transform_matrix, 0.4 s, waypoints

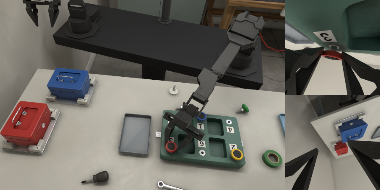R 395 -413 234, 53 13 -84, -16 99 6, 66. L 690 237 58, 70 -25 -67, 34 94 0, 39. Camera 1025 223 748, -60 -18 -78, -31 95 2
right matrix: -0.832 -0.163 0.530 0.395 -0.107 0.985 0.135 -0.413 -0.544 0.055 -0.837 0.234; gripper: 0.066
left matrix: -0.628 0.341 0.699 0.690 0.228 0.940 -0.254 0.237 -0.744 0.000 -0.668 0.058; gripper: 0.039

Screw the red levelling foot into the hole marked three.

right matrix: -0.833 -0.163 0.529 0.395 -0.107 0.985 0.134 -0.413 -0.543 0.055 -0.838 0.234
left matrix: -0.606 0.435 0.666 0.688 0.301 0.900 -0.313 0.238 -0.736 0.011 -0.677 0.058; gripper: 0.036
